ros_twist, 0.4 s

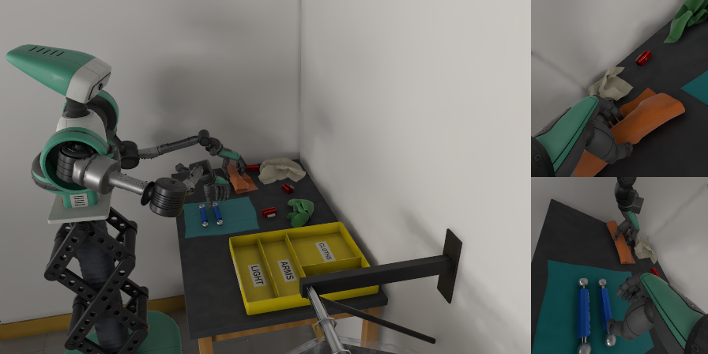R 434 62 81, -1 0 -100, 57 82 0, 45, tips 15 17 124, 21 77 125, 4 77 125, -12 77 121, -27 80 109. L 552 345 39, 8 1 -100, -99 -5 -8, 41, tips 15 -16 125, 21 -73 126, 4 -72 125, -13 -69 122, -27 -66 109. Base. Camera 329 -1633 1069, 16 87 -47, 98 -19 -3

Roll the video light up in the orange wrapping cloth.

right_twist: {linear: {x: 0.000, y: 0.000, z: 0.000}, angular: {x: 0.00, y: 0.00, z: 0.00}}
right_gripper: {position: 0.045}
right_thumb: {thumb_x: 0.000, thumb_y: 0.000, thumb_z: 0.000}
right_index: {index_x: 0.000, index_y: 0.000, index_z: 0.000}
right_middle: {middle_x: 0.000, middle_y: 0.000, middle_z: 0.000}
right_ring: {ring_x: 0.000, ring_y: 0.000, ring_z: 0.000}
right_little: {little_x: 0.000, little_y: 0.000, little_z: 0.000}
left_twist: {linear: {x: 0.007, y: -0.003, z: 0.003}, angular: {x: -0.02, y: 0.53, z: -0.07}}
left_gripper: {position: 0.025}
left_thumb: {thumb_x: 0.003, thumb_y: -0.034, thumb_z: -0.005}
left_index: {index_x: 0.000, index_y: 0.017, index_z: -0.004}
left_middle: {middle_x: 0.001, middle_y: 0.003, middle_z: -0.002}
left_ring: {ring_x: -0.001, ring_y: 0.003, ring_z: 0.001}
left_little: {little_x: 0.000, little_y: -0.003, little_z: 0.000}
cmd_vel: {linear: {x: 0.000, y: 0.000}, angular: {z: 0.000}}
